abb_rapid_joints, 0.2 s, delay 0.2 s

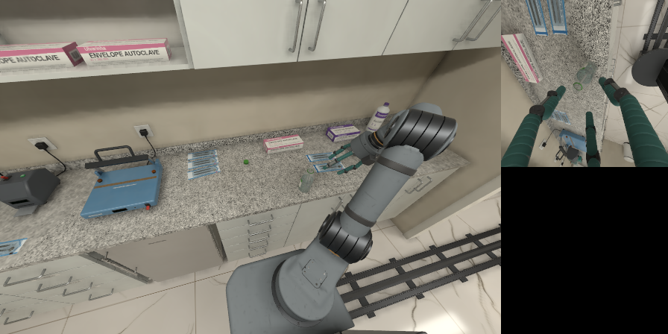R joints 63 -9 23 96 7 79 139, 449 -346 242, 35 30 -89, -67 -59 -46, 79. Torso joints 856. Camera 18 150 791, 67 -17 -72, -24 -97 0
MoveAbsJ [62.9,-8.9,22.5,96.2,7.5,78.7,139.2], vmax, fine, tool0;
g_MoveTo 79.4;
Set_torso [856.0];

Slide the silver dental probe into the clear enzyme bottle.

MoveAbsJ [63.7,-8.8,23.2,93.9,5.5,81.8,138.0], vmax, fine, tool0;
g_MoveTo 79.5;
